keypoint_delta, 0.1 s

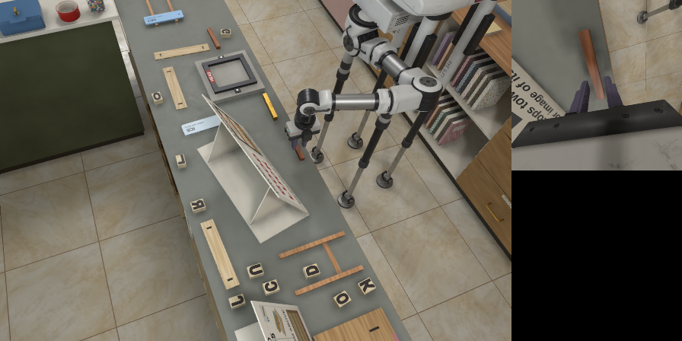R 200 1175 855, 0 100 0, 95 0 32, 28. Base. Camera 1212, 3 84 53, 100 -4 0

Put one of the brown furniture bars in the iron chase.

R499510501500499501500499501
